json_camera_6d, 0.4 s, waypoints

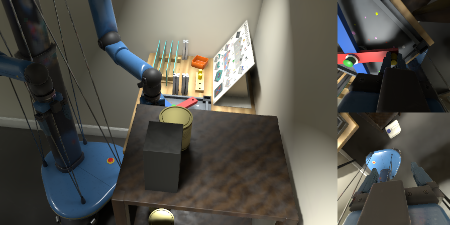R -422 43 1183, 10 78 62, -55 56 -62, 94. L -70 28 1349, -3 72 69, -91 26 -31, 18. Base. Camera 1043, 2 -73 -69
{"right": {"position": [-0.422, 0.043, 1.183], "rotation": [0.832, 0.281, -0.478, -0.546, 0.565, -0.619], "gripper": 0.094}, "left": {"position": [-0.070, 0.028, 1.349], "rotation": [0.406, 0.638, -0.655, -0.914, 0.262, -0.311], "gripper": 0.018}, "base": [0.000, 0.000, 0.000]}

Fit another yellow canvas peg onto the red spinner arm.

{"right": {"position": [-0.422, 0.043, 1.183], "rotation": [0.832, 0.281, -0.478, -0.546, 0.565, -0.618], "gripper": 0.094}, "left": {"position": [-0.070, 0.028, 1.349], "rotation": [0.406, 0.637, -0.655, -0.914, 0.262, -0.311], "gripper": 0.031}, "base": [0.000, 0.000, 0.000]}
